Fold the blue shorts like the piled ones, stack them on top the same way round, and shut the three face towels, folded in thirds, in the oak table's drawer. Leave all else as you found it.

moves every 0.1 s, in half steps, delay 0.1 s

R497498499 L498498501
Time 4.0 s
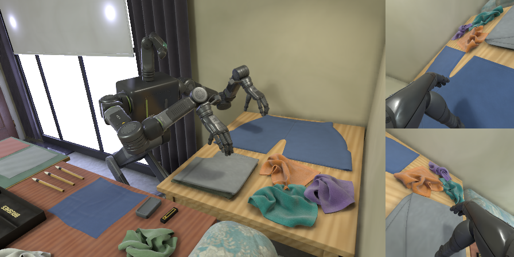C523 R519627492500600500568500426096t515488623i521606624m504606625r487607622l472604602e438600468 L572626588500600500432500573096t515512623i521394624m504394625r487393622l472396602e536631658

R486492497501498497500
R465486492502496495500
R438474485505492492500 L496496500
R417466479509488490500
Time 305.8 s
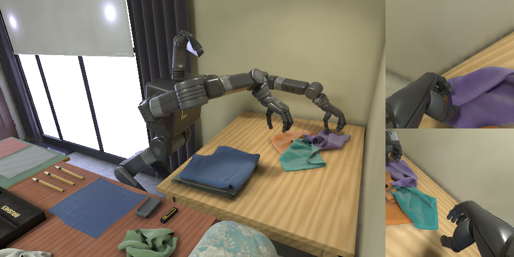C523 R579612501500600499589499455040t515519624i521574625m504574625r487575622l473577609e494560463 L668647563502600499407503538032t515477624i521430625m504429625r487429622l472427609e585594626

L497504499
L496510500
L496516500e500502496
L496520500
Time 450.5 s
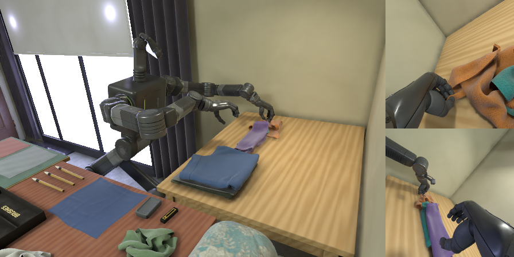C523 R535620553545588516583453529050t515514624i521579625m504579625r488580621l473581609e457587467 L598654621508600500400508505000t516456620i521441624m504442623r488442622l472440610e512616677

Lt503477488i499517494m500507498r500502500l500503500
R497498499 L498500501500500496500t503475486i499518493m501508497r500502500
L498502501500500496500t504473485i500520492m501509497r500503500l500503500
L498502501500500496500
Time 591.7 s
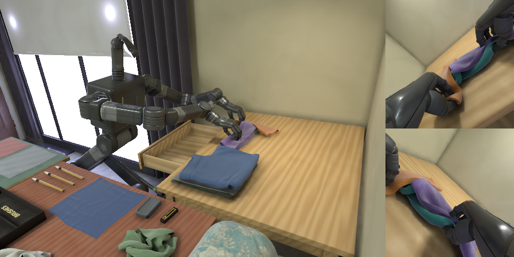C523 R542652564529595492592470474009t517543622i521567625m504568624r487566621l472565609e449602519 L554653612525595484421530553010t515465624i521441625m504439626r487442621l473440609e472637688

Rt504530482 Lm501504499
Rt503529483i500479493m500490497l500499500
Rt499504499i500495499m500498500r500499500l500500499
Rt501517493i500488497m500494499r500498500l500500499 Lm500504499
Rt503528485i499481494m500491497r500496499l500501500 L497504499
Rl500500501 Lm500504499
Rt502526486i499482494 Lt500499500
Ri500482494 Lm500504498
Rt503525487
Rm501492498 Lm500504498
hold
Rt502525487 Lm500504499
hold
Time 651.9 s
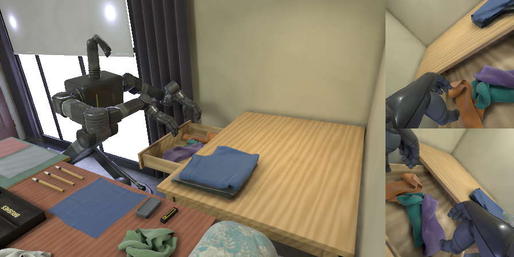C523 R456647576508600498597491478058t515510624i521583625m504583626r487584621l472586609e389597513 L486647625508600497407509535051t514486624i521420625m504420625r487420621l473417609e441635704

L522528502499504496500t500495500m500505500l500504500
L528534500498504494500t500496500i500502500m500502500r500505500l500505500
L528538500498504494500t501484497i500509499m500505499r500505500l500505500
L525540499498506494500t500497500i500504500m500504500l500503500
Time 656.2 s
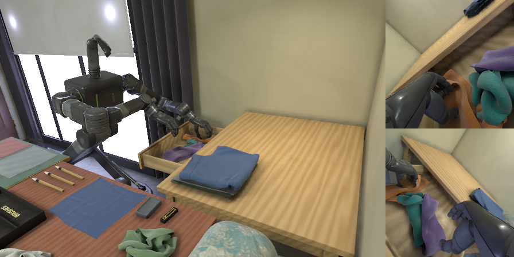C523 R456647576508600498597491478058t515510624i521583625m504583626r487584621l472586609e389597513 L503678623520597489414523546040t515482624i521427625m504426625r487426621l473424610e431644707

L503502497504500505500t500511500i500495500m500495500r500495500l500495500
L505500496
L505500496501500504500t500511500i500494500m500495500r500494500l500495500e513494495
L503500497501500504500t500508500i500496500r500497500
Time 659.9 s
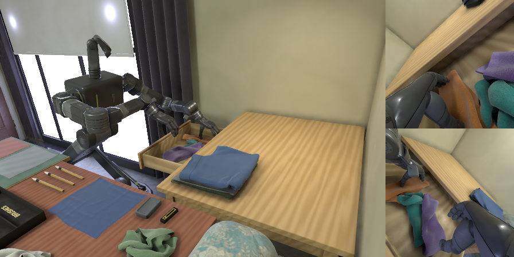C523 R456647576508600498597491478058t515510624i521583625m504583626r487584621l472586609e389598513 L510678619509599495413510548096t516509623i521394624m504393625r488393622l472396602e440643697

hold
hold
Lt499498501
Lt499499500
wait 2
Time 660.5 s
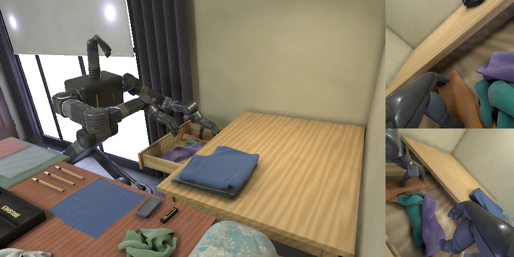C523 R456647576508600498597491478058t515510624i521583625m504583626r487584621l472586609e389598513 L510678619509599495413510548096t516509623i521394624m504393625r488393622l472396602e440643697

Lt500498501
hold
hold
Lt500499500
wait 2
L496486500500502500500t499496501i500503501m500504500r500504500l500502501
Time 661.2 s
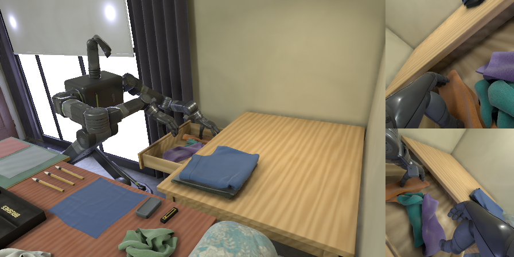C523 R456647576508600498597491478058t515510624i521583625m504583626r487584621l472586609e389598513 L510678619509599495413510548096t516509623i521394624m504393625r488393622l472396602e440643697

L491472499500506500500t499494502i500505501m500506500r500506500l500503502
L489454500500510500500t499495502
L485448499501512502500i500503500m500502500r500501500l499502501
L484452498503516503500t500498500i500501500r500505500l500504502
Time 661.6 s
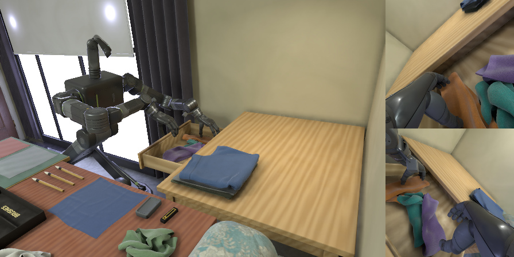C523 R456647576508600498597491478058t515510624i521583625m504583626r487584621l472586609e389598513 L509672619508600495415510552089t515504625i521400625m504399625r488399622l472400604e441640699

L483462496503520503500t500492501i500504501m500502500r500506500l500504502
L483472494503524503500t500500499i500503500r500501500l500499500
L482476492501528502500t500498500i500505500m500505500r500503500l500502501
L484476491503530501500t500500499m500505500r500504500l500503501
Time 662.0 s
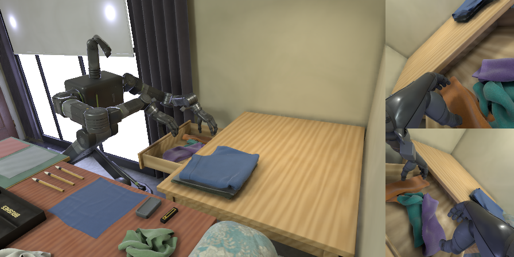C523 R456647576508600498597491478058t515510624i521583625m504583626r487584621l472586609e389598513 L506666619506600496422507563083t515500625i521404626m504401625r488402622l472402606e443637700

L483478489503530503500t500496500i500504500m500505500l500505502
L483480489503528503500i500504500m500505500r500504500l500503501
L480484488503528503500t500495500i500504500m500505500r500505500l500504502
L480484486503528503500i500504500m500505500
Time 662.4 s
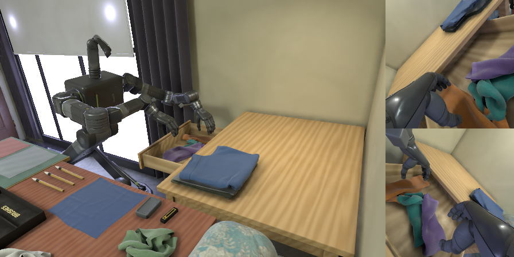C523 R456647576508600498597491478058t515510624i521583625m504583626r487584621l472586609e389598513 L503663616504600497438504578073t515496625i521409626m504408625r488409622l472408608e445633701

L480486486503530503500t500496500i500504500m500505500r500505500l500505501
L479488485503530503500t500496500i500504500m500505500r500504500
L479490485503528501500t500495500i500502500m500501500r500505500l500504500
L479492485503528501500t501480499i500510500m500505500r500504500l500503500
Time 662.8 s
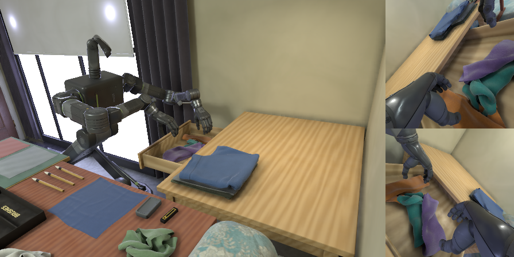C523 R456647576508600498597491478058t515510624i521583625m504583626r487584621l472586609e389598513 L499661614502600499452502588063t515492624i521414626m504414625r488414622l473413609e446632699

L479494485503530503500t500497500i500504500r500504500l500504500
L481496484503530503500t500500499i500504500m500505500r500504500l500503500
L480496482504528500500t500499500i500502500m500501500r500505500l500504500
L478496483504528500500t501487498i500507499m500502499
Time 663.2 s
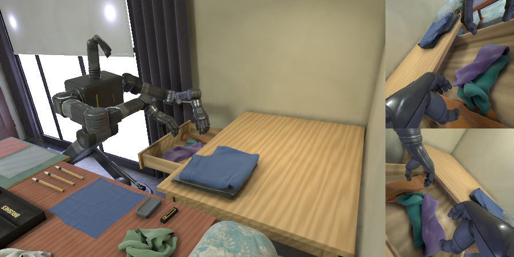C523 R456647576508600498597491478058t515510624i521583625m504583626r487584621l472586609e389598513 L496660611500600501470499596051t515485624i521419626m504418625r488419622l473418609e448632697

L476498483504530500500t500497500i500504500m500505500r500504500l500504500
L478500481504530500500i500503500
L478500481504528499500t499503501i500503500m500504500r500504500l500504500
L477500479504528499500t500502501i500501500
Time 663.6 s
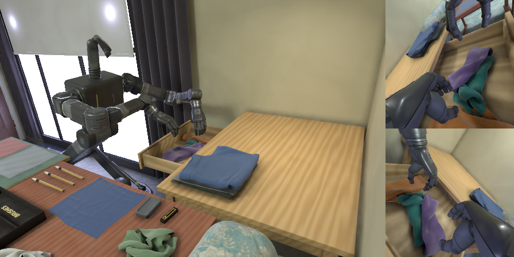C523 R456647576508600498597491478058t515510624i521583625m504583626r487584621l472586609e389598513 L492660608500600504490497599041t515480624i521425625m504423625r488424622l473422609e450631693

L477502479504528500500t501491499i500505500m500502500r500504500l500504500
L476504477504530500500t500499500i500502500l500502500
L477504479504530500500t500496500i500505500m500504500r500504500l500504500
L476504477504528500500m500505500
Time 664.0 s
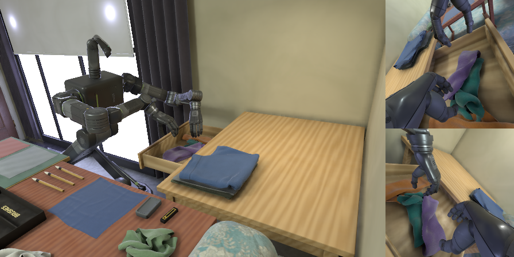C523 R456647576508600498597491478058t515510624i521583625m504583626r487584621l472586609e389598513 L488661604502600506509494599035t515477624i521429625m504425625r488428622l473426609e452632688

L476506477504528500500t500497500i500504500m500505500r500504500l500505500
L475508475504528499500t500497500m500505500
L474510478504528499500t500497500i500503500m500505500r500503500l500503500
L477508479504524500500t500496499m500501500
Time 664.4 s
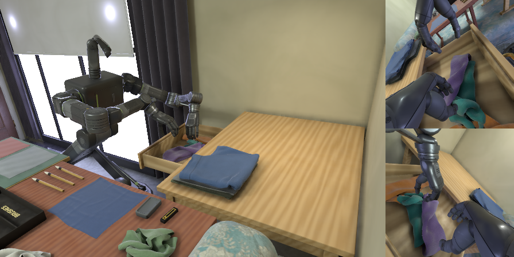C523 R456647576508600498597491478058t515510624i521583625m504583626r487584621l472586609e389598513 L483663599503600509530491595026t515473624i521433625m504432625r488433622l473431609e454632681

L483506483504520500500t501485496i500509498m500503499
L489502489t500497500i500502500m500501500
Lt500492498i500505499m500504499
Lt499507502i500496501m500500501
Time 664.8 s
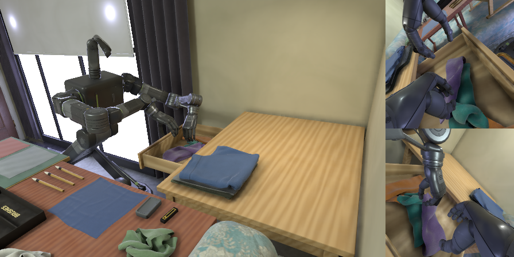C523 R456647576508600498597491478058t515510624i521583625m504583626r487584621l472586609e389598513 L481665597504599510538489592014t516465623i521438625m504435625r488434622l473432609e454632678

hold
hold
L495504498502502499500i500499500m500501500r500501500l500501500
L493510494504502499500m500501500r500502500l500502500
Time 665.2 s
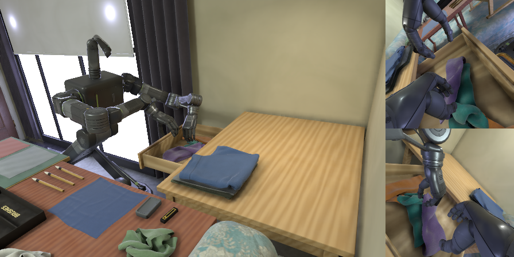C523 R456647576508600498597491478058t515510624i521583625m504583626r487584621l472586609e389598513 L481665597504599510538489592021t515471624i521435625m504435625r488434622l473432609e454632678

L490518491506504498500t501495499i500502499m500502499
L489522489507504495500t500498500i500502500m500502500r500502500
L489524489509504495500t500496499m500501500r500502500l500502500
L490526491509504495500t501488497i500506499m500503499r500502500l500503500
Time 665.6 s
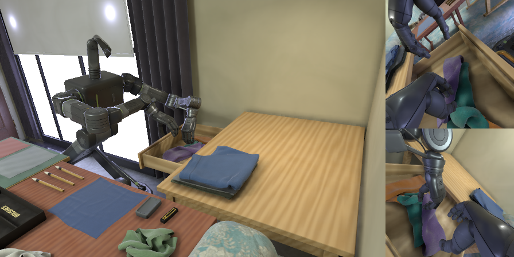C523 R456647576508600498597491478058t515510624i521583625m504583626r487584621l472586609e389598513 L479669596507599515540484590016t515468624i521437625m504437625r488436622l473434609e454634675

L493526492507504497500t500501500i500500501m500501500
L494528496506504498500t501494498i500504499m500503499
L496528500t499506502i500499501m500500501
L498526501t500497500i500503499m500501500r500505500l500505500
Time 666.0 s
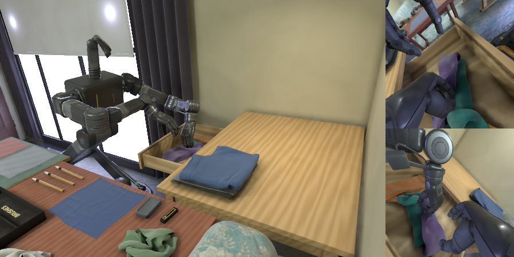C523 R456647576508600498597491478058t515510624i521583625m504583626r487584621l472586609e389598513 L479674595509598518542480588008t516463622i521440625m504439624r488438622l473436609e454635674

L498524501t501490497i500506498m500502499
L498520501502500499500t500503501i500498500m500499500r499499500l500499500
Lm500497502
Lr499496500
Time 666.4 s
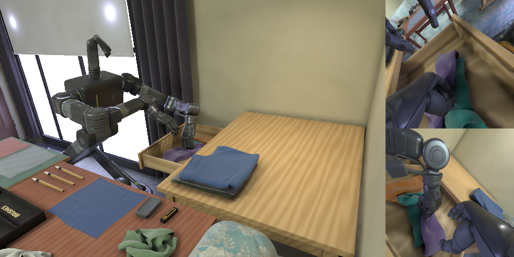C523 R456647576509600498597491478058t515510624i521583625m504583626r487584621l472586609e389598513 L479678595509598518542480588008t516464624i521441624m504441624r487441621l473438609e453636673

Li500496502m500496503r500496501
Lr500496501
L498508501i500497501m500495502r500496501
L499508503t500503500i500494500m499492502r500492501l500497500
L500506504501500502500i500493500m499491502
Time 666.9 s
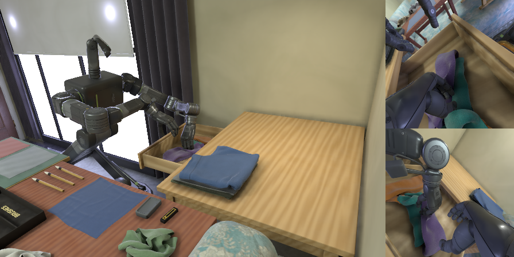C523 R456647576508600498597491478058t515510624i521583625m504583626r487584621l472586609e389598513 L479678595509598518542480588013t515467624i521440625m504440624r488439621l473436609e453636673

L500506506499500503500t500505500i500490501m499489503r500490501l500495500
L500506506i501491501m500489503r499490501
L500506506t500505500i501490500m500487502r499489501l499495500
L500506506501500502500t500505500i501491500m500487502r499490501
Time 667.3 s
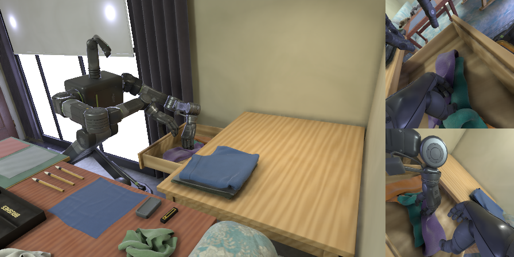C523 R456647576508600498597491478058t515510624i521583625m504583626r487584621l472586609e389598513 L479677596509598516542482589023t515472624i521432625m504435625r488432621l473431609e453636675

L500506506t500505500i500491500m500487501r500490501l500496500
R497498499 L500506506501500502500t500505500i500493500m500487501r500491501l500497500
L498506507t500507500i500492500m500486501r500490501l500495500
L498506507t500507500m500488502
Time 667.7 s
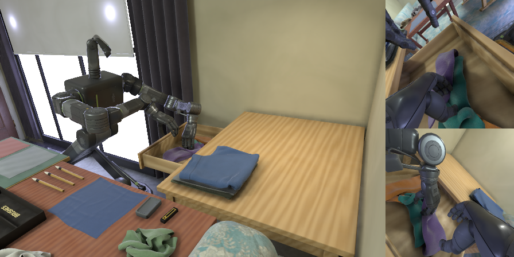C523 R456647576509600498597491478058t515510624i521583625m504583626r487584621l472586609e389598513 L480677597508599515542483589038t515478624i521423625m504425624r488423621l472426609e452636676

L498506505504500500500t500509500i500493500m500487502r499491501l500495500
L498506505t500508501m500488502
L498506505506502500500t500510500i500493500m500486501r499491500l500495500
L498506505t501509500
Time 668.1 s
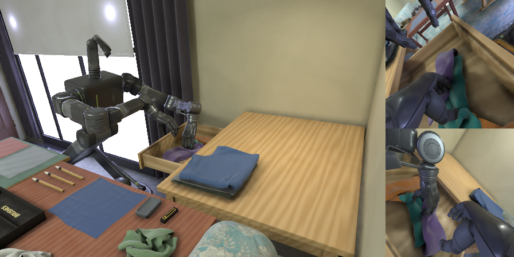C523 R456647576509600498597491478058t515510624i521583625m504583626r487584621l472586609e389598513 L481677598508598516542482589050t515484624i521418625m504420625r488419622l472421609e453636676

L498506505506502500500t501510499i500493500m500486501r500491500l500495500
L498506507i500496501
L498506507t500508500i500494501m500486501r500491500
L498506505504500500500i500496500l500497500
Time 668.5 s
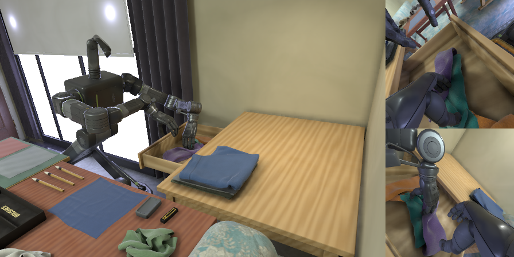C523 R456647576508600498597491478058t515510624i521583625m504583626r487584621l472586609e389598513 L481676599509598517542481589068t516495624i521411626m504413625r488411621l472415609e453635677

L497506503t500500501m500493501r500498500l500499500
Lt500483500i500507500m500504500r500507500l500501500
L496508501t501466496i500517499m500510499
Lt503455489i499524498m500514499r500507501
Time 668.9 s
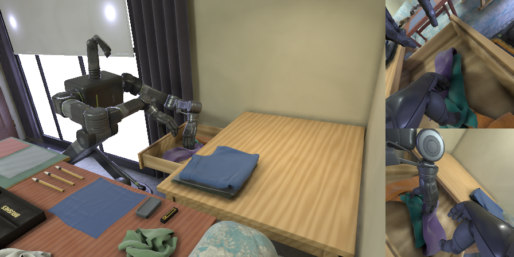C523 R456647576508600498597491478058t515510624i521583625m504583626r487584621l472586609e389598513 L481676599509598517542481589050t516481624i521417625m504415624r488413621l472415609e453635677

Lt502468490i499520497m500514499r500509501l500505500
Lt501488496m500514499r500512500l500511500
Lt497534508i501486502m500496502r500501500l500500499
Lt497540509i501479503m500486502r500491500l500492500
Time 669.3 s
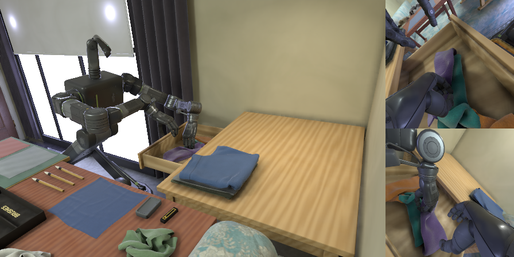C523 R456647576509600498597491478058t515510624i521583625m504583626r487584621l472586609e389598513 L481677599509598518542480588014t517459619i520433624m504428624r487424621l472422609e453635677

Lm500483502r500487500l500490500
Lt500515500i500490500m500484501r500489500
Lt500508500i500493500m501487501r500492500
Lt500506500m501489501r500494500
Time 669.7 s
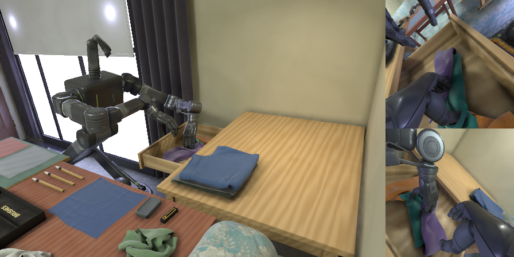C523 R456647576509600498597491478058t515510624i521583625m504583626r487584621l472586609e389598513 L482676600509598518542480589059t515490624i521416626m504416625r488414621l472412609e453635677

Lt500504500i500496499
Lm500491501r500497501
L496506500504500500500
L495502498509500496500t500501500i500499500m500492501
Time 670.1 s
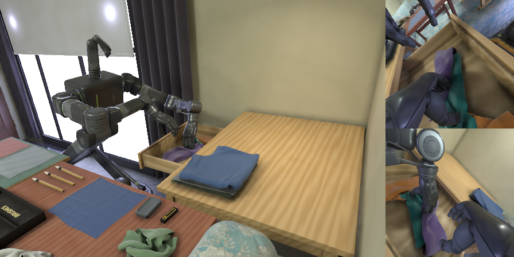C523 R456647576508600498597491478058t515510624i521583625m504583626r487584621l472586609e389598513 L482676600509598518542480589065t515493624i521413625m504414625r488412622l472412609e453635677

L495498498515500494500r499499500
L495498498m500493501
L495500498510502498500t500503500i500497500m500490501r499497500l500499500
L496502501
